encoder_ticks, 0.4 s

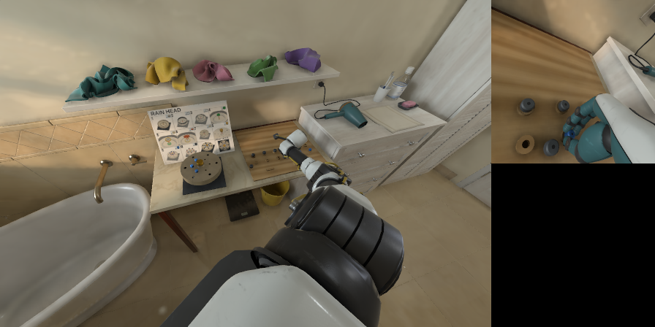R joints 5 52 53 25 -45 53, 328 -750 872, 0 0 -100, 39 -92 0, 5, tips 16 37 124, 25 55 126, 6 59 125, -10 40 62, -21 39 56. Torso joints 458. Base. Head -47 48. Camera 44 -64 1558, 46 -49 -74, -73 -68 0
2106,2637,2646,2328,1534,2657,5,16,37,124,25,55,126,6,59,125,-10,40,62,-21,39,56,458,0,0,2048,1513,2594

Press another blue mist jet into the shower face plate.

2066,2665,2708,2345,1504,2692,0,18,61,113,20,40,120,6,45,119,-10,41,58,-21,40,53,458,0,0,2048,1514,2594
